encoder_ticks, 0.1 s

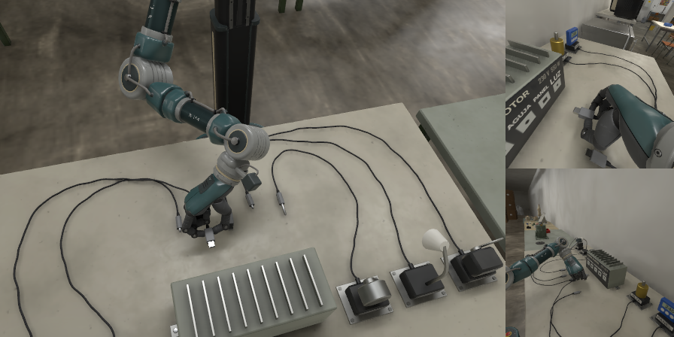R joints 26 30 -31 95 -7 -101 125, 579 -294 46, 45 -4 -89, -10 -100 -1, 5, tips 18 32 106, 18 61 108, 6 44 67, -10 40 60, -21 40 54. Torso joints 778. Base. Camera 896 -362 807, -49 24 -84, 35 93 6
2341,2390,1693,3127,1970,895,3475,5,18,32,106,18,61,108,6,44,67,-10,40,60,-21,40,54,778,0,0,2048

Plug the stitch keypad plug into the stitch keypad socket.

2403,2353,1685,3019,1964,933,3467,0,19,41,102,20,50,103,6,44,64,-10,41,57,-21,41,52,778,0,0,2048
